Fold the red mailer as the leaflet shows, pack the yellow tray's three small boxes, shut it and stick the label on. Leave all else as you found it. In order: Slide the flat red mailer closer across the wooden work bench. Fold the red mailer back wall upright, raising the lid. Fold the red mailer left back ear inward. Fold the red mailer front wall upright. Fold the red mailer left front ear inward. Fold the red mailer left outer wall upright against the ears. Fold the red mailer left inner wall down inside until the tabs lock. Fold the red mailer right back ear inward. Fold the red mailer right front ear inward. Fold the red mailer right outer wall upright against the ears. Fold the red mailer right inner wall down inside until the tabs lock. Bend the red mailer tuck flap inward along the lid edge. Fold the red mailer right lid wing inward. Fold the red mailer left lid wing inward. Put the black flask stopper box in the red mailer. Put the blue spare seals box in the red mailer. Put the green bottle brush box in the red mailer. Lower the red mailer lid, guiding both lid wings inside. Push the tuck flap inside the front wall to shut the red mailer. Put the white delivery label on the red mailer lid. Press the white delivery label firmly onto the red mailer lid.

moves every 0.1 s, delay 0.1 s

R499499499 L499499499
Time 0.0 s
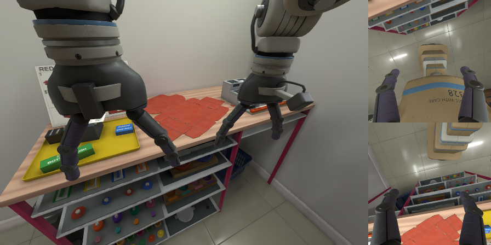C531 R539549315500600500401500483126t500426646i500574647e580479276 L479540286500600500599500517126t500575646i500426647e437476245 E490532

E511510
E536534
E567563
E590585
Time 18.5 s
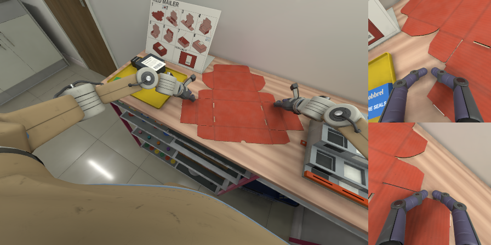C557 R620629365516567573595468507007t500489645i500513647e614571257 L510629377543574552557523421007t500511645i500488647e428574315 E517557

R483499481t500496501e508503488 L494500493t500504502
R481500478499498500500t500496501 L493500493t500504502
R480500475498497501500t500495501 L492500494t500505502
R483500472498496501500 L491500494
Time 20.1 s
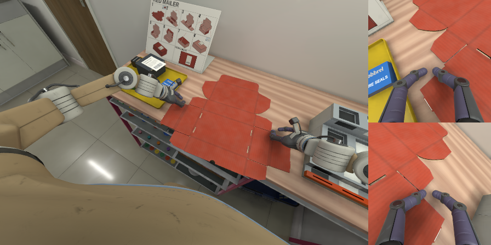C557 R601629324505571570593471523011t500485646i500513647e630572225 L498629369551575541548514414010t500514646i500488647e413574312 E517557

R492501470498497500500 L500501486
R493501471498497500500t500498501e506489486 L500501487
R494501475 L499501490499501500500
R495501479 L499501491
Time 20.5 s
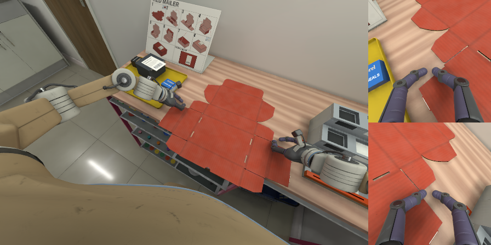C557 R597628311501572569592472527011t500486646i500513647e633568217 L499629363553576538546512412009t500513646i500488647e411574312 E517557

R496501485499499499500t500498500 L499501493
R498501491 Lt500504501
hold
hold
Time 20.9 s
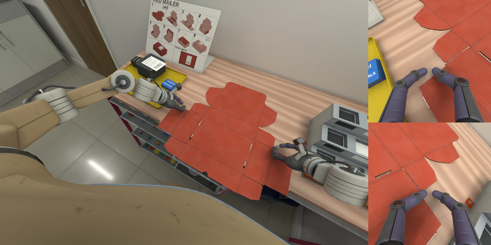C557 R596629305501573569592472528010t500486646i500513647e634566214 L499629361553576537545511412009t500513646i500488647e410574311 E517557

Lt500504502
R500498498e499500500 L499498498e503501498
R500491498e497497497 L499491498e506501494
R500482499e495492496 L499482498e507497492
R500475499t500501500e495487496 L499475499t500499500e508492493
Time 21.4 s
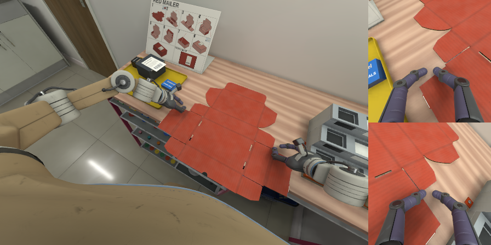C557 R596629305501573568592472529012t500484646i500513647e634567213 L498630360553576537545511411012t500516647i500488647e411576310 E517557

R499471499t500502500e496485498 L499471500t500497499e508488494
R499474499e496485498 L499475499e508487495
R499476499e496485498 L499477499t500498499e507486496
R499479499e496486499 L499479499e506486496
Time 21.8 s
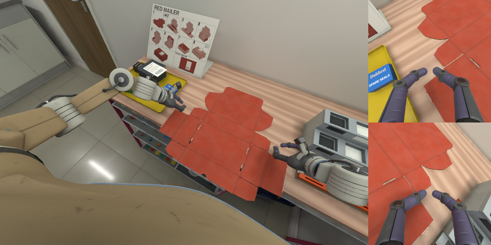C557 R596627305501573568592472529011t500486646i500513647e632569211 L498628361553576537545511411010t500514647i500488647e413581307 E517557

R499479499e496486499 L499478499500500500500e507486497
R499479499e496487499 L499479499e507486496
R499478500e495487498 L500478499e507486496
R499480499e494488497 L499479499e508486495
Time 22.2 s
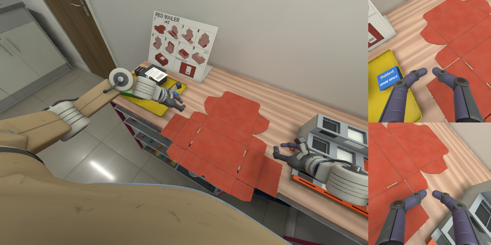C557 R596627305501573568592472529010t500486646i500513647e631572210 L498628361553577536545511411010t500514646i500488647e416584306 E517557

R499484499e492491495 L499484499e508488493
R499491499e491498496 L499491499e508495493
Re494503498 Le506500496
hold
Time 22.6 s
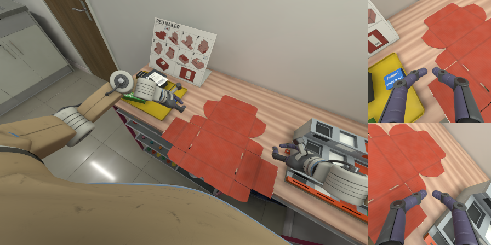C557 R596629305501573568592472529010t500486646i500513647e628576208 L498630361553577536545511411010t500514646i500488647e418587303 E517557

R500498499500500500500
hold
hold
B499501492
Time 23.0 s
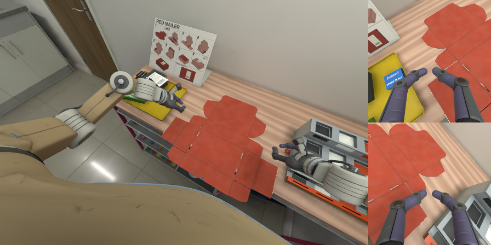C557 R596629305501573568592472529010t500486646i500513647e628576208 L498630361553577536545511411010t500514646i500488647e419588302 E517557

B496505476
B492509458
B490511445
B490512439
